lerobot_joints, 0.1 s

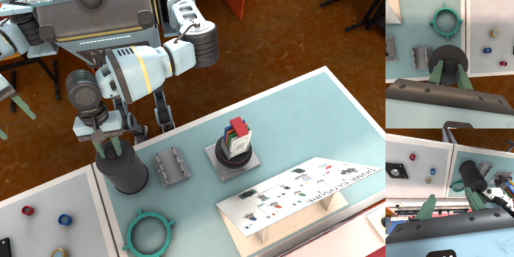R joints 129 47 -57 107 -83 104 -152, 496 -207 358, 34 25 -91, -58 81 0, 70. L joints 141 11 -92 84 -89 88 -107, 566 0 258, 34 0 -94, 1 -100 0, 32. Torso joints 372. Base. Camera 901 208 951, -47 3 -88, 16 99 -5
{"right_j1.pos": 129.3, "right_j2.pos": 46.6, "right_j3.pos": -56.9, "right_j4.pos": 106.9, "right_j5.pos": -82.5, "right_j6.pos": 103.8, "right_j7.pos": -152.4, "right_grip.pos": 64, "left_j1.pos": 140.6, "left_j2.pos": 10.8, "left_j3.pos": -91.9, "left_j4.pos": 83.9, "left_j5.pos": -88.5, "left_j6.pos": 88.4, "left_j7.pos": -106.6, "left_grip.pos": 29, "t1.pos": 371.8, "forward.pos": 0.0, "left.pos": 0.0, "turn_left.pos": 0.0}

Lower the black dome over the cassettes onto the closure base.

{"right_j1.pos": 129.3, "right_j2.pos": 46.5, "right_j3.pos": -56.9, "right_j4.pos": 106.9, "right_j5.pos": -82.6, "right_j6.pos": 103.8, "right_j7.pos": -152.3, "right_grip.pos": 64, "left_j1.pos": 144.1, "left_j2.pos": 12.2, "left_j3.pos": -89.6, "left_j4.pos": 81.8, "left_j5.pos": -85.7, "left_j6.pos": 92.6, "left_j7.pos": -109.5, "left_grip.pos": 0, "t1.pos": 371.9, "forward.pos": 0.0, "left.pos": 0.0, "turn_left.pos": 0.0}
